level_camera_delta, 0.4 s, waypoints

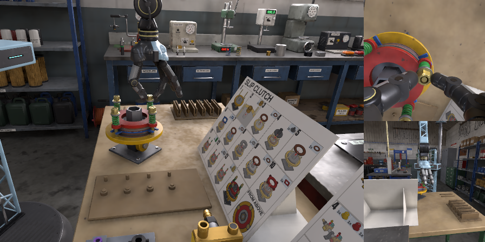R -99 279 834, 0 100 1, 89 -1 46, 17, tips 0 -21 176, 30 107 171, 0 19 178, -30 98 175. Base. Camera 1308, 2 41 91, 100 -4 0

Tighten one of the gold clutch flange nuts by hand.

R497482499500491500512t500492499i500507495m500508499r500510494 B500500499
